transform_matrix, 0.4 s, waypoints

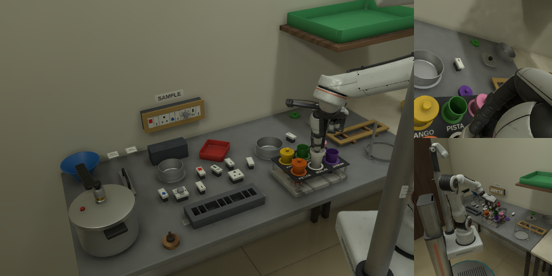R 374 214 157, 0 0 -100, 96 -27 0, 2, tips 22 55 176, 33 76 177, 9 80 178, -15 61 79, -31 59 72. Base. Camera -692 509 842, 85 6 -52, 4 -100 -6
matrix: 0.268 0.963 -0.002 0.374 0.963 -0.268 0.004 0.214 0.003 -0.003 -1.000 0.157; gripper: 0.002; thumb: 0.022 0.055 0.176; index: 0.033 0.076 0.177; middle: 0.009 0.080 0.178; ring: -0.015 0.061 0.079; little: -0.031 0.059 0.072
base: 0.000 0.000 0.000

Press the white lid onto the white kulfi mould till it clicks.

matrix: 0.268 0.963 -0.002 0.376 0.963 -0.268 0.004 0.214 0.003 -0.003 -1.000 0.130; gripper: 0.004; thumb: 0.022 0.053 0.176; index: 0.033 0.077 0.177; middle: 0.009 0.081 0.178; ring: -0.015 0.062 0.079; little: -0.031 0.059 0.073
